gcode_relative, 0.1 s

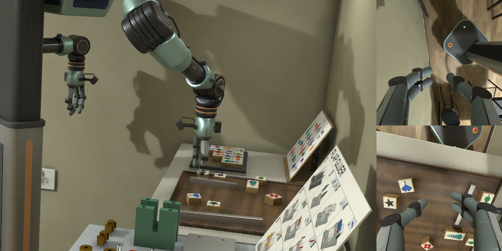R 254 -433 88, 2 3 -100, 57 82 4, 46, tips 0 -32 145, 12 31 147, -12 31 147. L 220 229 119, 0 0 -100, -82 -58 0, 25, tips 0 22 145, 12 -21 146, -12 -21 146. Base. Camera -864 -1630 560, 65 73 -21, 76 -64 9

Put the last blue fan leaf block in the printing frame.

T1 G91 G1 X-18.1 Y-14.0 Z-3.2 A-0.5 B0.3 C0.9 S46.0
T2 G91 G1 X0.0 Y0.0 Z0.0 A0.0 B0.0 C0.0 S26.0
